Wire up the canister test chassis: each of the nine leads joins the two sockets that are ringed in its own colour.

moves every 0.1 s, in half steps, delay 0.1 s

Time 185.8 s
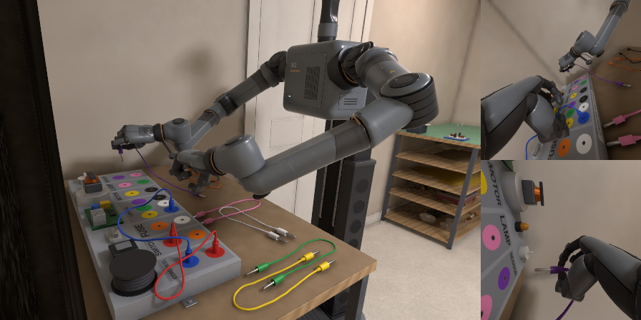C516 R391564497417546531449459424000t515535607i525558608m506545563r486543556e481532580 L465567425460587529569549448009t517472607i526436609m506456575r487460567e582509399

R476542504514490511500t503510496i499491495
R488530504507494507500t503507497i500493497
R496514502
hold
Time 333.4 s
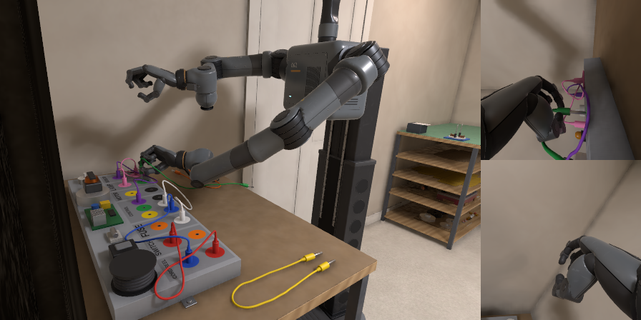C516 R415514479424564494436423495009t518528608i526565608m506544575r487540567e466494574 L413579488416536458555547430000t514466607i525445609m506455563r486456556e532534446

Lt507483491i499516489
L501506498t507482490i499518488
L501496498t507482490
L499482497
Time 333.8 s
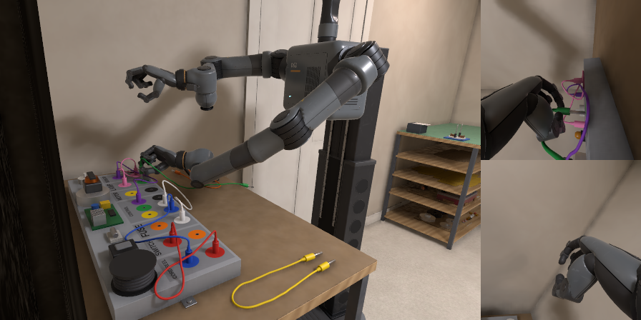C516 R415514479424564494436423495009t518528608i526565608m506544575r487540567e466494574 L413579488416536459555547430000t513465607i525445609m506455563r486456556e532534446

L498466499t507483491i499516489
L500462500t506487494i499513492m500500499r500500499
L502476501t505491496i499509495
hold
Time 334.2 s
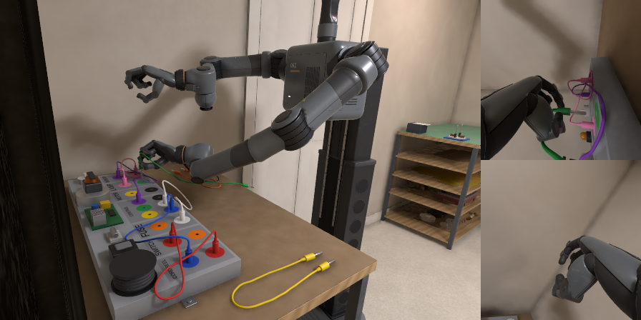C516 R415515479424564494436424495009t518528608i526565608m506544575r487540567e466494574 L413574488417537459555546430000t513465607i525445609m506455563r486456556e533533443

L500500500
hold
hold
hold
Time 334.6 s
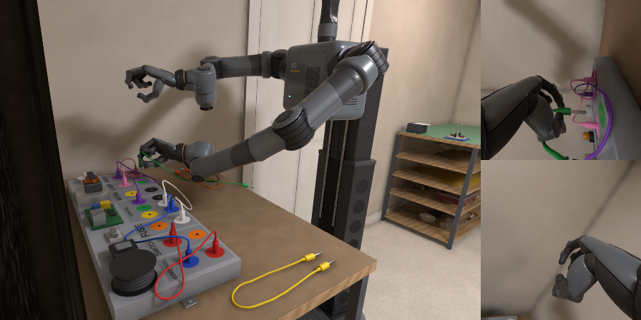C516 R415514479424564494436423495009t518528608i526565608m506544575r487540567e466494574 L413573488417537458555546430000t514466608i525445610m506455563r486456556e534533442

L498510499
L496520500
L494524499
L494520499
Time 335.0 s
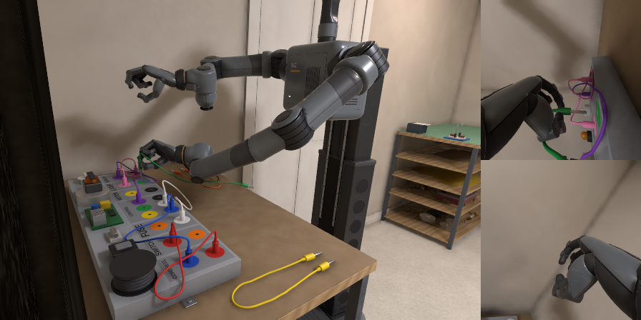C516 R415514479424564494436423495009t518528608i526565608m506544575r487540567e466494574 L413574487417536458555546430000t514466608i525445610m506455563r486457556e533533443

L497514501
L500510500
L503510499
L502510501
